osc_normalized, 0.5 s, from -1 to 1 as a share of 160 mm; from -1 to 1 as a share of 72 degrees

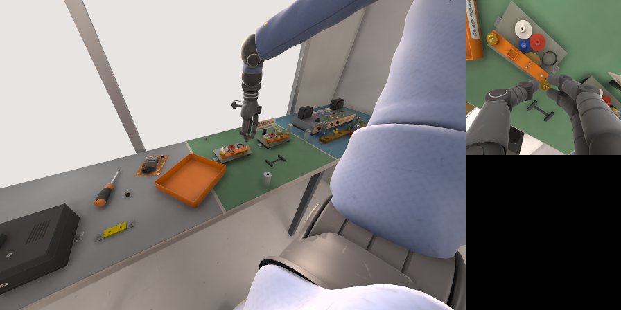R 569 -543 106, 0 -1 -100, 40 -92 1, 12, tips 0 -18 177, 15 16 178, -15 17 179. Base. Head -40 37. Camera 119 -64 486, 61 -51 -60, -65 -76 0

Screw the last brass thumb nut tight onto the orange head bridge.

[-0.016, 0.031, -0.121, 0.000, 0.002, 0.122, 1.00, 0.000, 0.000, 0.000, 0.000, 0.000, 0.000, 0.000, 0.000, 0.000, 0.000, 0.000, 0.000, 0.000, 0.000]
